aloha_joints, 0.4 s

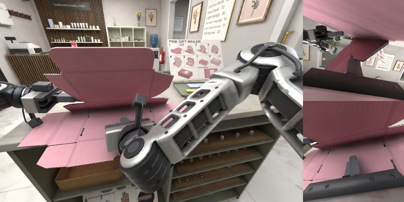R joints 112 16 -110 133 -153 92 -61, 439 7 898, 94 19 -29, 18 -98 -6, 0. L joints 85 54 -80 81 -15 64 -80, 509 139 961, 3 -99 -13, 100 2 1, 0. Torso joints 218. Base. Head -12 27. Camera 128 -17 1122, 88 -18 -45, -20 -98 0
[1.489, 0.950, -1.393, 1.413, -0.262, 1.111, -1.398, 0.00, 1.948, 0.279, -1.917, 2.313, -2.674, 1.605, -1.061, 0.00, 0.218, 0.000, 0.000, 0.000, -0.202, 0.468]

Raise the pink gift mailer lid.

[1.493, 1.035, -1.430, 1.588, -0.346, 1.055, -1.347, 0.00, 1.932, 0.282, -1.927, 2.298, -2.637, 1.572, -1.074, 0.00, 0.217, 0.000, 0.000, -0.001, -0.202, 0.468]
